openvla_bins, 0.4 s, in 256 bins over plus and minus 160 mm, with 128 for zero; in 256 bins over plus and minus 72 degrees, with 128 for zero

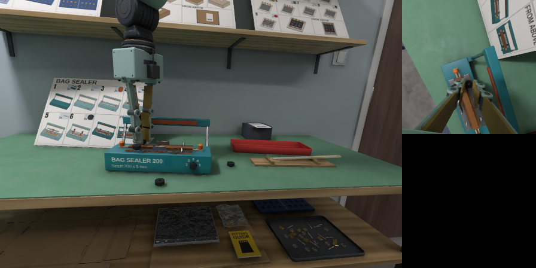R -184 3 585, -4 97 23, 44 -19 88, 22. Base. Camera 237, 4 -97 -23

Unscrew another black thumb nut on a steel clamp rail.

128 128 128 130 68 114 17 128 128 128
